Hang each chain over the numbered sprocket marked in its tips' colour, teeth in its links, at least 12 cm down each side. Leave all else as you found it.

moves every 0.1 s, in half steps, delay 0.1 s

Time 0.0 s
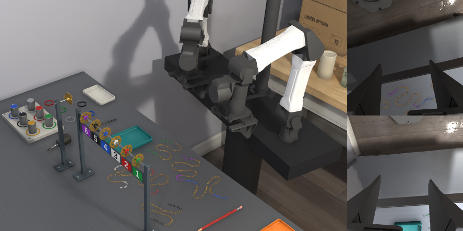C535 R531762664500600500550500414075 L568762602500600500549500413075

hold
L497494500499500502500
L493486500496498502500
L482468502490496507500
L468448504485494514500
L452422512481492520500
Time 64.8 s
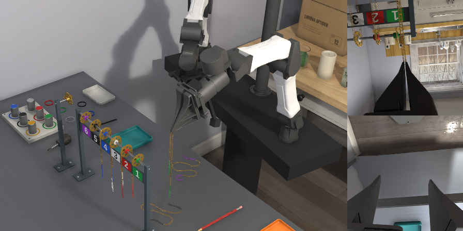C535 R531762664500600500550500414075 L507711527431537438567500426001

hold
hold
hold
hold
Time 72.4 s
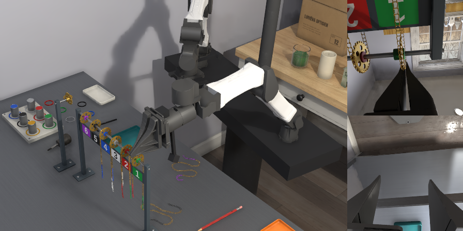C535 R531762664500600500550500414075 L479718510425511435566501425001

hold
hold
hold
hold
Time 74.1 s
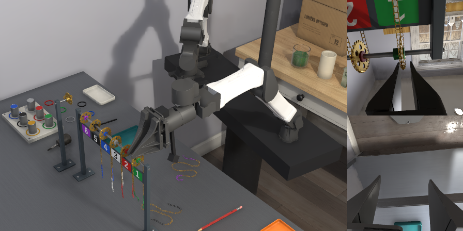C535 R531762664500600500550500414075 L479718510425510435566501425015

L510490510
L520482519499500502500
L531474529
L540474543499500502500
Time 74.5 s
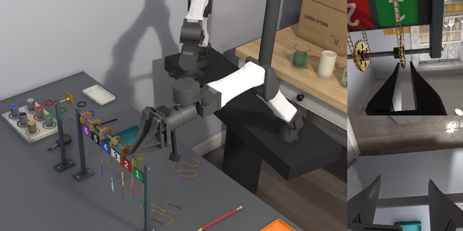C535 R531762664500600500550500414075 L481717511425511435566501425015

L549486552504500501500
L549514562517498500500
L539544569533494499500
L518572574548492498500
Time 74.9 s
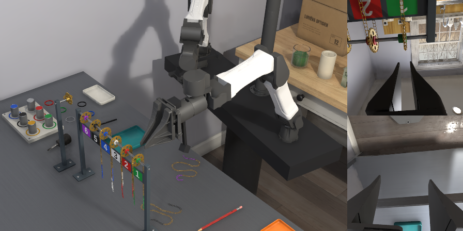C535 R531762664500600500550500414075 L488716519425513435566504425015

L505592580562488495500
L500604583568482494500
L501608589572476492500
L506606592571472489500
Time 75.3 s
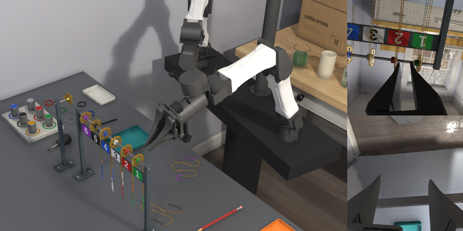C535 R531762664500600500550500414075 L490729532429534438571526434015

L513602593568468487500
L522596594565462485500
L529590597560458481500
L536582597557454479500
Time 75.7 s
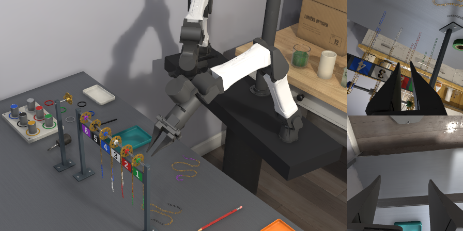C535 R531762664500600500550500414075 L492747547443563447582543463015

L542574596551450477500
L552566593546446474500
L560558592538442471500
L570552591532440466500
